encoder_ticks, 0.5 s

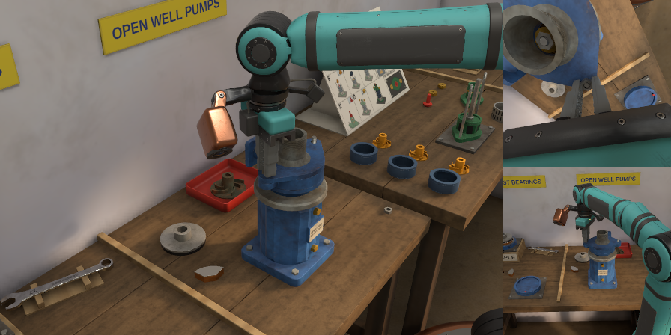R joints -3 -10 106 0 84 -41, 553 24 998, 0 0 -100, -69 73 0, 16. Camera 348 779 1480, 25 -81 -53, -96 -29 -1
2016,1934,3252,2047,3006,1585,16

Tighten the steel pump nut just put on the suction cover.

2016,1934,3252,2049,3006,2382,0
